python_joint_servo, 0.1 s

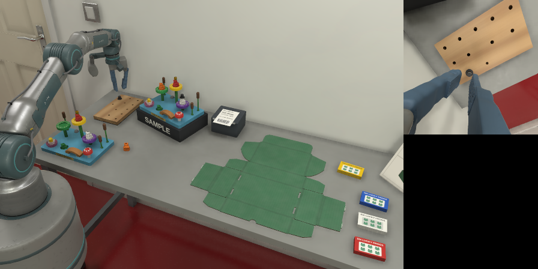R joints -15 66 39 0 75 -31, 767 199 83, 0 0 -100, -72 69 0, 21. Torso joints 134. Base. Camera -438 -874 901, 73 37 -57, 45 -89 -1
arm.servo_j([-0.264, 1.146, 0.681, 0.000, 1.311, -0.541])
arm.gripper.move(0.021)
torso.move(0.134)
base.move(0.000, 0.000, 0.000)

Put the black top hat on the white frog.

arm.servo_j([-0.266, 1.158, 0.691, 0.000, 1.290, -0.538])
